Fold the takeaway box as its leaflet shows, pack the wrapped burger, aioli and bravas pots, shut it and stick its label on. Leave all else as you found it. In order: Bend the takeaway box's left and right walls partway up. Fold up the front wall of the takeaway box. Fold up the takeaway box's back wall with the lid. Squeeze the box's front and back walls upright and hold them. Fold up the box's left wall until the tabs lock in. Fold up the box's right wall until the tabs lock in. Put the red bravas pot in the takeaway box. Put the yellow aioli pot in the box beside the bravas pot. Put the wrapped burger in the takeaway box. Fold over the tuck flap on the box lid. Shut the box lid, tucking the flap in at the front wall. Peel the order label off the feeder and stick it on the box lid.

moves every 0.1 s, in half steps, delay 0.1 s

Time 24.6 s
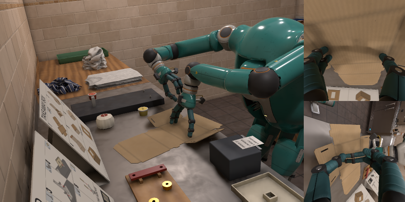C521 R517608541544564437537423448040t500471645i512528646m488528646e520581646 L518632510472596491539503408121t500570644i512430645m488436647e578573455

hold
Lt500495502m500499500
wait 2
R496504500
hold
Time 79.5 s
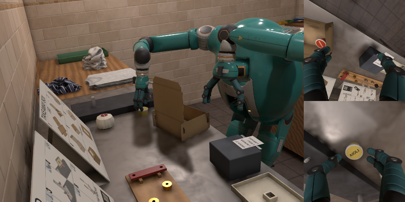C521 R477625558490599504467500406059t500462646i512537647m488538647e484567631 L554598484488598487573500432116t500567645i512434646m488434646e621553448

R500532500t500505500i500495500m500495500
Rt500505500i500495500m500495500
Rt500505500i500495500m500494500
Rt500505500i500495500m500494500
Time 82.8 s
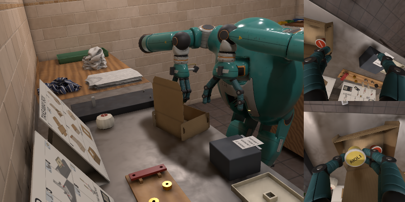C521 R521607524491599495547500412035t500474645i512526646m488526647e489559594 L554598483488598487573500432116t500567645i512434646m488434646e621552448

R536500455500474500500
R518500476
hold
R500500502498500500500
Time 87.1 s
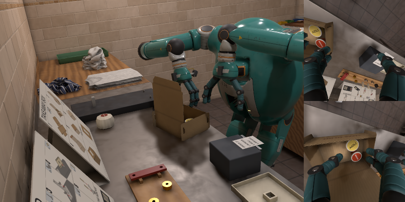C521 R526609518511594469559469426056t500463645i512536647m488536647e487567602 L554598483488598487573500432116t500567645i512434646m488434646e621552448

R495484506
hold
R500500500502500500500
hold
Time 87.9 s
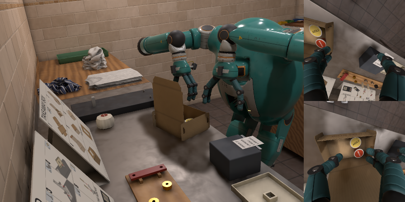C521 R524604521507596473560475424060t500461645i512538647m488538647e487563602 L554598483489599490576502435112t500565646i512437646m488436647e622553448

R437502574503502508500t500482500i500518500m500518500e488492583 L480492476532460497500t500493500i500512500m500512500
R424498583503502510500m500510499e492486600 L478486474532460499500t500496500i500513500m500512500
R415502586505504511500m500504499 L478490476534460497500t500496500i500512500m500512500
R405498569505504511500 L474488477532460497500t500494500i500512500m500512500
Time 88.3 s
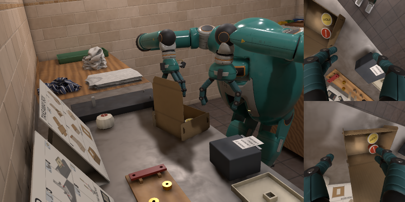C521 R510604536501597475560480423105t500439646i512560647m488560647e484560620 L549596478490599511591513461084t500553646i512453646m488452647e624554448

R395502546507502513500 L470488479532460497500t500491500i500512500m500512500
R384502515507502513500 L464486480532460499500t500490500i500512500m500512500
R383502487505504513500 L457484484532460499500t500490500i500505500m500505500
R380502470505504513500 L447478489532460499500t500490500i500505500m500505500
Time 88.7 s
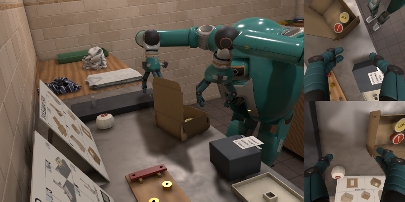C521 R488604546492597479560488421107t500437646i512561647m488562647e485559632 L543593474485594531598517494061t500545646i512467646m488466647e623556448

R381500460505504513500 L438474492532460499500t500488500
R382500456503504512500 L430470495532458499500t500497499i500504499m500504499
R385502459503502512500e500496436 L424468499532460497500t500487496i500512497m500513497
R391510467503502510500e502496438 L422466500532460497500t500497500i500501500m500501500
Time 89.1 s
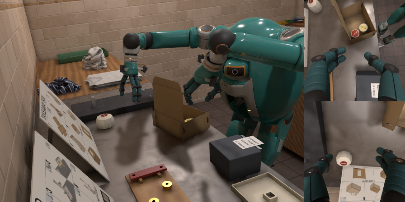C521 R462604539484597482558495419107t500437646i512561647m488562647e484560622 L530587472474584547595513528044t500533645i512472646m488471646e616558449

R398516476503502508500 L423468503530462499500t500487498i500507499m500507499
R421524490501502506500 L438474502524468500500t500502502i500494502m500495502
R446524499 L454480502518476500500i500495501
R474518503 L474488499510486501500m500495501
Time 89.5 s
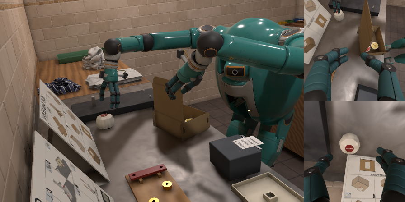C521 R440608534479596485557500418107t500437646i512561647m488562647e485560610 L514580472462573556584502554029t500524644i512478646m488477646e606559452

R492506501
hold
hold
hold
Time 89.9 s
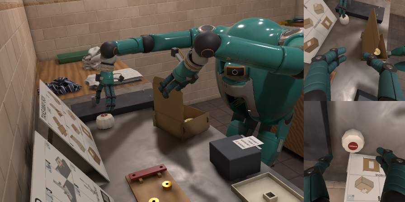C521 R437610534478596484557500418107t500437646i512561647m488562647e485561609 L510579472458571557581500559040t500529646i512472646m488472647e604559453

hold
R498516500t500506500i500496500m500495500
R496534502
R496546504m500495500
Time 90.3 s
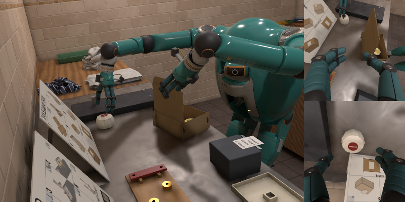C521 R437612534477596484557500418102t500440646i512559647m488559647e485562609 L510579472458571557581500559040t500529646i512472646m488472647e605559452

R496548504i500496500m500495500
R498544502t500501500m500495500
R500540500t500502500i500496500m500495500
R500536498t500503500i500496500m500495500
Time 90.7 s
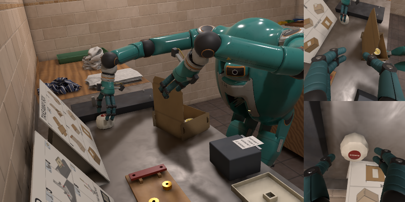C521 R436622535478596484557500418094t500444646i512555647m488553646e485567610 L510579472458571557581500559040t500529646i512472646m488472647e605559452

R500534500t500503500i500496500m500495500
R500522500t500503500i500496500m500495500
Rt500503500i500496500m500495500
Rt500503500i500496500m500495500
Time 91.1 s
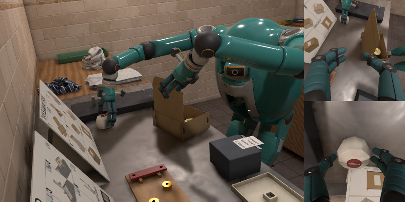C521 R436628535478596484557500418085t500447646i512551647m488548646e485570609 L510579472458571557581500559040t500529646i512472646m488472647e605559452

Rt500504500i500496500m500495500
Rt500504500i500496500m500495500
Rt500504500i500496500m500499500
Rt500501500i500496500
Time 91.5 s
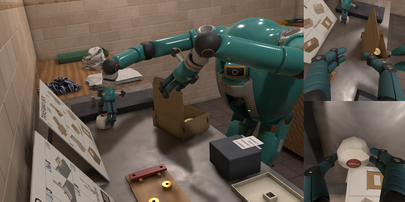C521 R436627535478596484557500418077t500451646i512546647m488544646e485570609 L510579472458571557581500559040t500529646i512472646m488472647e605559452

Rt500499500i500495500
hold
Rt500504500i500499500m500497500
Rt500511500i500495500m500493500
Rt500517499i500491499m500489499
Rt500516499i500489499m500489499
R500500500t500516499i500488499m500487499
R500496500
R504476502
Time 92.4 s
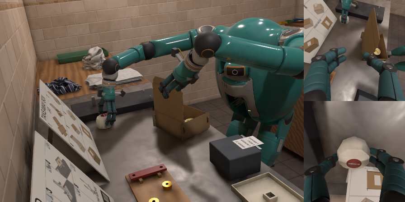C521 R436627535478596484557500418073t500453646i512543647m488543646e485570609 L510579472458571557581500559040t500529646i512472646m488472647e605559452

R508452505
R511424507e496458518
R519408510e496450520 Le502492500
R533412513500504500500
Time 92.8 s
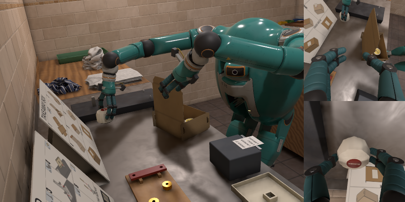C521 R437619536477596484557500418073t500453646i512543647m488543646e485566612 L510579472458571557581500559040t500529646i512472646m488472647e605559452

R549432515500510500500
R572460519500518500500
R592480521500524500500
R610494525500528498500
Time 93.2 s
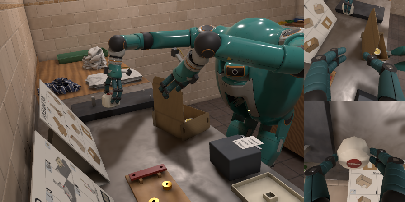C521 R448604539476596485551500414073t500453646i512543647m488543646e484558618 L510579472458571557581500559040t500529646i512472646m488472647e605558452

R620498526500532498500e501492526
R626502526500534498500e501490514
R624502524500534500500
R625504512502534498500
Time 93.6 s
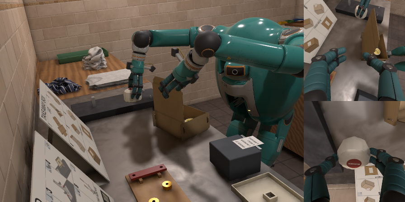C521 R472603545473596491531499405073t500453646i512543647m488543646e484557624 L510578472458571557581500559040t500529646i512472646m488472647e605558452

R623498492500536498500e501486444
R612500463500536498500e508466414
R599502437500534498500e519456391
R580502419500532498500e529454382
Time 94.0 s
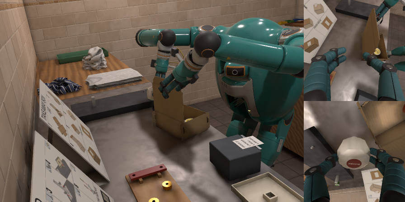C521 R498603544472596498505499400073t500453646i512543647m488543646e485553614 L510579473458571557581500559040t500529646i512472646m488472647e605558452

R565504414500530498500e535470385
R548502424500524500500e533490407
R533502447500516500500e526500436
R519498472
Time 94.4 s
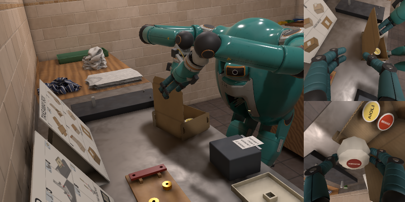C521 R513604528473596505483500401073t500453646i512543647m488543646e492547590 L510579472458571557581500559040t500529646i512472646m488472647e605559452

hold
R500498500498500500500
hold
hold
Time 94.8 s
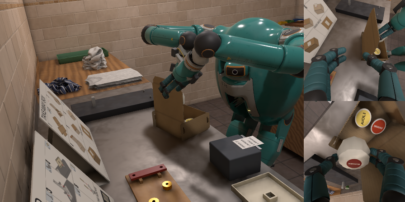C521 R515604524473596506480500402073t500453646i512543647m488543646e494547586 L510579472458571557581500559040t500529646i512472646m488472647e605558452

R488514495
R479528492
R480542494
R490550497
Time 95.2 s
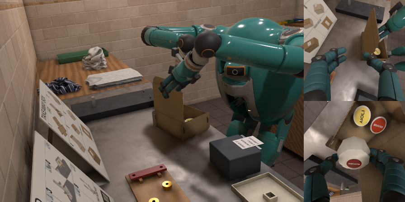C521 R513607523473596505480500402073t500453646i512543647m488543646e493549586 L510579472458571557581500559040t500529646i512472646m488472647e605558452

R496556498
R500556500
R500552500
R500548500
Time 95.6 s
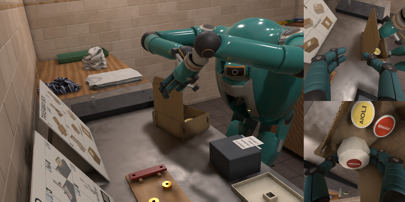C521 R511619523473596506480500402073t500453646i512543647m488543646e493556586 L510579472458571557581500559040t500529646i512472646m488472647e605558452

R500536500
R500522500
R500508500
hold
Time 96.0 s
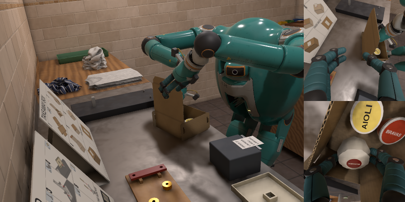C521 R511627523473596505480500402073t500453646i512543647m488543646e493561585 L510579472458571557581500559040t500529646i512472646m488472647e605558452

hold
R500502500t500512499i500491499m500490499
Rt500504500i500497500m500497500
R500500500t500499500i500501500m500501500
Rt500498500i500502500m500502500
Rt500497500i500503500m500503500
Rt500496500i500504500m500504500
Rt500496500i500506500m500506500
Rt500499500
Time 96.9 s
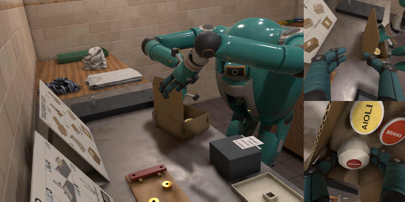C521 R511627523473596505480500402081t500449646i512547647m488547646e493561585 L510579472458571557581500559040t500529646i512472646m488472647e605558452

hold
Rm500503500
Rm500503500
R500498500m500504500
R500494500
R500476500
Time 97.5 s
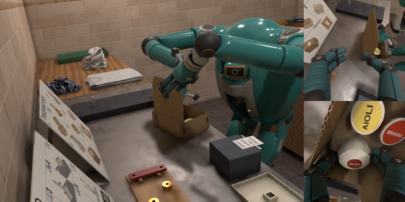C521 R511627523473596505480500402085t500448646i512551647m488551647e493561586 L510579472458571557581500559040t500529646i512472646m488472647e605558452

R500456500e500470502
R500440500e502460502
R500432504
R500436518
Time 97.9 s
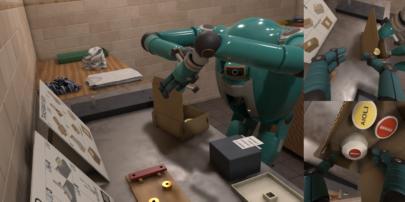C521 R511617523473596505480500402086t500448646i512551647m488552647e493556586 L510579472458571557581500559040t500529646i512472646m488472647e605558452

R501448536
R500456542m500499500
R500464540
R502482524
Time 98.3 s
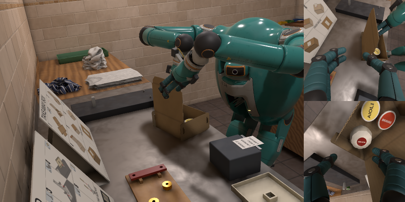C521 R511606530473596505480499402086t500448646i512551647m488552647e491549592 L510579472458571557581500559040t500529646i512472646m488472647e605558452

Rm500499500
R500500500
L500500500
R498498502498502498500t500504500i500496500m500496500
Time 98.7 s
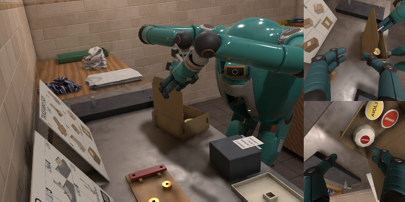C521 R511604532473596505480500402086t500448646i512551647m488552647e490548594 L510579472458571557581500559040t500529646i512472646m488472647e605558452

R487492515489510485500t500511500i500489500m500488500
R473484532481518470500t500511500i500489500m500488500
R464480543476522461500t500508500i500488500m500488500
R462480543472522459500t500504500i500488500m500488500
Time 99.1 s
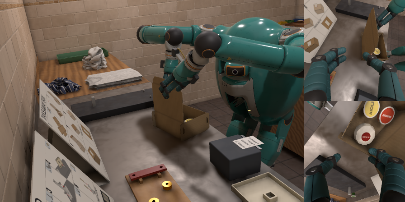C521 R508602536487599498471494405066t500458646i512541647m488541647e487549603 L510579472458571557581500559040t500529646i512472646m488472647e605558452

R462480539472524457500t500505500i500488500m500488500
R461482530472524457500t500511500i500495500m500494500e500514606
R460484520472524457500t500512500i500494500m500495500
R459484510472526457500t500504499i500495499m500496499
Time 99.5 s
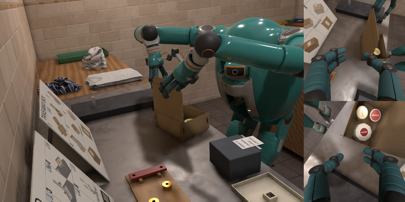C521 R500598543517596477451488414046t500467646i512530647m488530647e485552628 L510579472458571557581500559040t500529646i512472646m488472647e605558452

R458486498472526457500t500513496i500485497m500485497
R455490488472524457500t500505499i500497499m500497499
R456492478472524457500t500514497i500492498m500492498
R456492474472524457500t500496502i500506501m500505501
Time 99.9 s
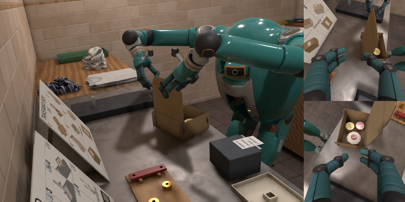C521 R491594541539580454432490427027t500477644i512521645m488521645e486558640 L510579472458571557581500559040t500529646i512472646m488472647e605558452

R459492472472524461500
R464494474475522465500m500506502
R479496486486512479500
hold
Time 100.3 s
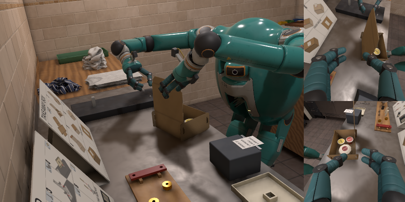C521 R483592535548557434420499440035t500474645i512526646m488525646e486567642 L510579472458571557581500559040t500529646i512472646m488472647e605558452

R500500498
hold
R502502498t500504500i500497501m500495500 L498500502
R514500483t500505500i500496501 L491500513
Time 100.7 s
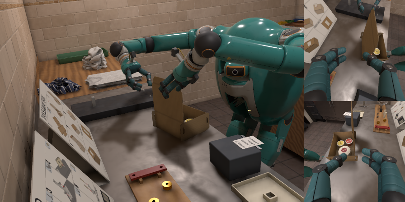C521 R483592535549556433420499441036t500473645i512526646m488526647e486568641 L510579472458571557581500559040t500529646i512472646m488472647e605558452

R528500464t500505500i500495500m500494500e496496480 L483500527
R537500447t500505500i500494500m500494500 L474500540
R542500440t500505500i500494500m500495500 L465498549
R539502446t500505500i500495500m500494500 L456502562
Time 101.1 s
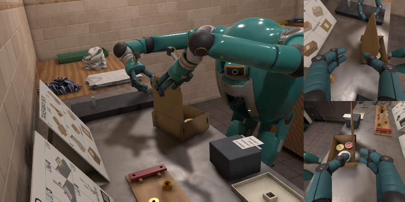C521 R489592527549556433420499440023t500480645i512520647m488519647e486568637 L506579479458571557581500559040t500529646i512472646m488472647e602558454

R530498459t500505500i500494500m500494500 L451500572500498500500
R518500478t500505500i500494500m500494500 L448498577
Rt500505500i500494500m500494500 L448498577
Rt500505500i500494500m500494500 L453500572e455490532
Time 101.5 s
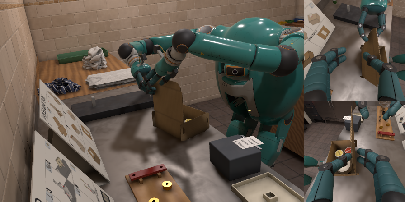C521 R495592519549556433420499440010t500486645i512513647m488512647e485569630 L495578494458571557580500559040t500529646i512472646m488472647e592558459

Rt500505500i500494500m500494500 L458498562
Rt500505500i500494500m500494500 L469498549
Rt500503500i500495499 L480502538500498500500
Rt500511494i500491495m500490495 L496500526
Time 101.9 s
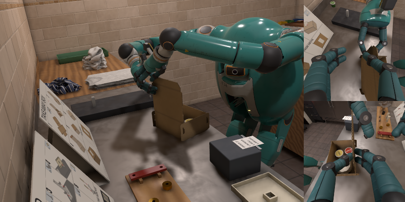C521 R495592519549556433420499440000t500491646i512507647m488507648e485569630 L487578507458571557580500560040t500529646i512472646m488472647e583557465

Rt500523486i500483490m500482489 L508500517
Rt500531479i500477486m500475484 L509500507
R500498500t500529480i500478487 L504500502
hold
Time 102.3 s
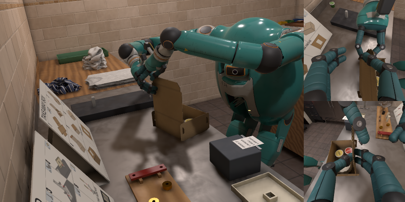C521 R495592519549556433420499440000t500493645i512505646m488505646e485569630 L488579510457571556580500560040t500529646i512472646m488472647e583557465

Rt500529481
Ri500477488
hold
hold
R500498500
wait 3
R500500500 L506500505
R500502500 L511500509
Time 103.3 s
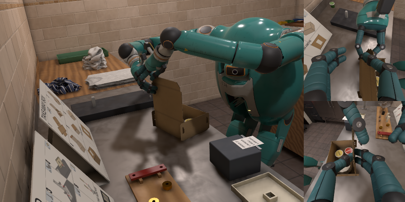C521 R495592519549556433420499441000t500493644i512505646m488505646e485569630 L488578510458571556580500560040t500529646i512472646m488472647e583557465

R500504500 L517498512
R498504500 L523498516
R498504500 L523498516
L521502516t500503500
